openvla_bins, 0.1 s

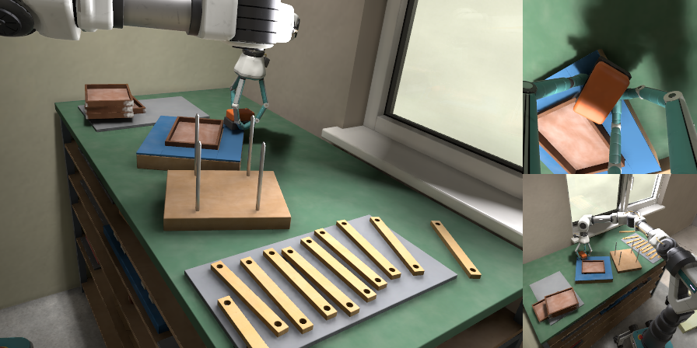R -58 -140 1258, -18 86 47, 51 49 -70, 36, tips 0 -42 199, 5 15 194, -5 15 194. Base. Camera 1290, 8 -89 -44

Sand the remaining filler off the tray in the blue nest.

136 128 128 129 127 129 31 128 128 128 128 128 128 128 128 128 128 128 128
